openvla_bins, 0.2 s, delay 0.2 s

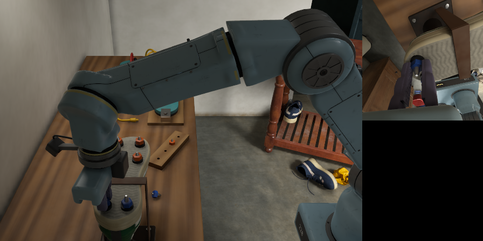R -135 134 655, -1 83 55, 15 -55 83, 15. Camera 681, 1 -83 -55

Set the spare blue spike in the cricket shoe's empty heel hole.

128 128 128 128 129 128 110
